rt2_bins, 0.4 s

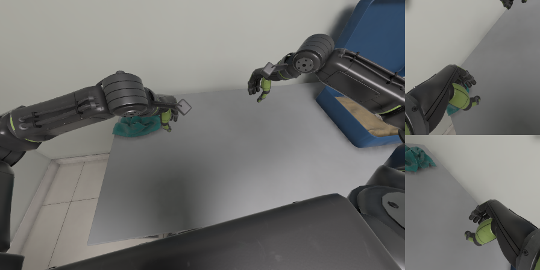R 482 -311 1016, 0 1 -100, 99 17 0, 30, tips 14 24 124, 21 69 125, 4 69 126, -12 69 121, -28 72 110. L 422 14 1009, 0 0 -100, -91 42 0, 30, tips 15 -24 124, 21 -69 126, 4 -70 125, -13 -70 122, -28 -71 109. Base. Head -13 55. Camera 94 -16 1385, 56 -13 -82, -22 -97 0

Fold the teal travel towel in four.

0 128 128 128 128 128 128 176 128 128 128 128 128 128 128 128 128 128 128 128 128 128 128 128 128 128 128 128 128 175 128 128 128 128 128 128 128 128 128 128 128 128 128 128 128 131 167 129 128 128
